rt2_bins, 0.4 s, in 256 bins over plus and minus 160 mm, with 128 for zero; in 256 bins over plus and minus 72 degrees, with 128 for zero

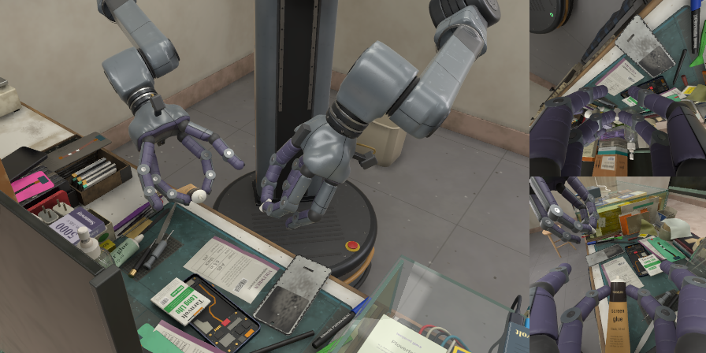R 579 -302 128, 75 44 -49, 45 -89 -10, 144, tips 22 -85 177, 22 79 177, -22 22 177, -22 -21 177. L 676 -163 151, -4 -49 -87, 100 2 -6, 31, tips 22 25 176, 22 -25 176, -22 -11 171, -22 9 171. Camera 1274 -262 693, -78 10 -62, 12 99 0

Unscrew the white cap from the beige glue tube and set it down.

0 135 126 124 124 137 103 13 128 128 128 128 128 128 128 128 128 128 128 128 167 152 118 161 88 62 201 128 128 128 128 128 128 128 128 128 128 128 128
